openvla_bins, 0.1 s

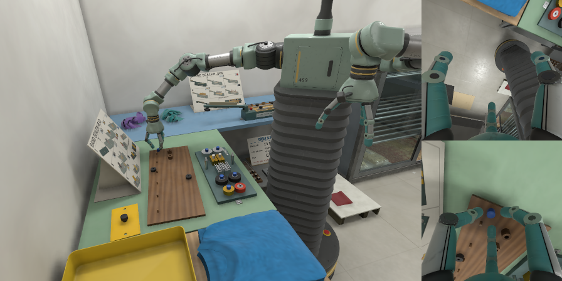R -291 28 1349, 4 89 46, 99 -9 7, 37, tips 0 -27 147, 23 13 146, -23 13 147. L 406 -34 716, 4 89 46, -91 -15 38, 142, tips 0 82 147, 71 -41 147, -71 -41 147. Base. Camera 674, -4 -89 -46

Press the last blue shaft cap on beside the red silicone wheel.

128 128 128 128 128 128 67 128 128 128 128 128 128 128 128 128 128 128 128 128 128 128 255 128 128 128 128 128 128 128 128 128 128 128 128
